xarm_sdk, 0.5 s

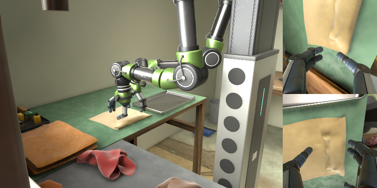R 436 88 59, -9 0 -100, -100 1 9, 91, tips 0 -55 145, 12 54 147, -12 54 147. L 410 250 79, 52 -1 -86, -86 0 -52, 36, tips 0 27 145, 12 -26 146, -12 -26 146. Base. Camera -468 974 534, 66 -68 -30, -72 -69 -1
right.set_servo_cartesian([436.2, 87.8, 59.0, 175.0, -0.2, -90.5])
right.set_gripper_position(616)
right.move_thumb(0.0, -54.8, 145.4)
right.move_index(11.5, 53.9, 146.7)
right.move_middle(-11.5, 53.6, 146.8)
left.set_servo_cartesian([409.9, 250.4, 79.2, -149.0, -0.3, -90.1])
left.set_gripper_position(241)
left.move_thumb(0.0, 26.8, 145.3)
left.move_index(11.5, -26.0, 146.4)
left.move_middle(-11.5, -26.1, 146.4)
base.move(0.0, 0.0, 0.0)

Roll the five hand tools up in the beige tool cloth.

right.set_servo_cartesian([423.9, 108.8, 58.4, 176.9, -0.2, -90.5])
right.set_gripper_position(620)
right.move_thumb(0.0, -55.1, 145.3)
right.move_index(11.5, 54.3, 146.7)
right.move_middle(-11.5, 53.7, 146.7)
left.set_servo_cartesian([368.3, 272.7, 84.5, -141.9, -0.3, -90.2])
left.set_gripper_position(244)
left.move_thumb(0.0, 27.4, 145.4)
left.move_index(11.5, -26.4, 146.4)
left.move_middle(-11.5, -26.2, 146.3)
base.move(0.1, 0.0, 0.0)
